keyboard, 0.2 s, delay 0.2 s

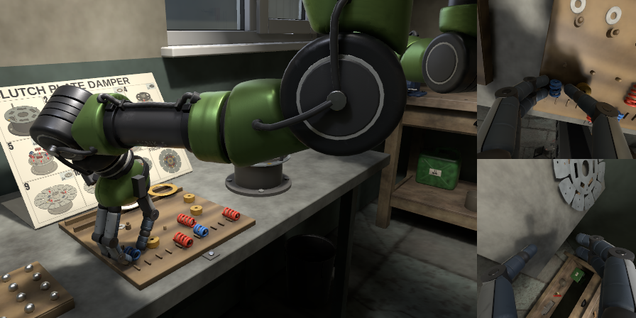R 280 199 1046, -16 79 59, -20 -61 76, 60, tips 0 -39 145, 12 38 146, -12 38 146. L -181 327 520, 0 100 0, 54 0 84, 23, tips 0 20 145, 12 -20 147, -12 -20 147. Base. Camera 347, 0 32 95, 100 1 0

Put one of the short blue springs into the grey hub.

L> x11 thumb 0 -5 0 index 0 5 0 middle 0 7 0
